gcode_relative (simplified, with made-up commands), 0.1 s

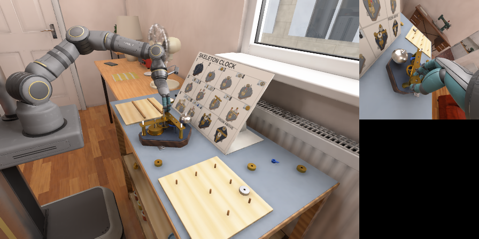R 497 -177 91, 1 1 -100, -30 -96 -1, 18, tips 12 23 105, 21 53 106, 5 55 105. Base. Camera 222 -797 428, 42 76 -50, 88 -48 1

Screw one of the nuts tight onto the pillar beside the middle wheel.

G91 G1 X0.3 Y0.5 Z-0.1 A0.1 B-0.1 C-3.0 S3.4
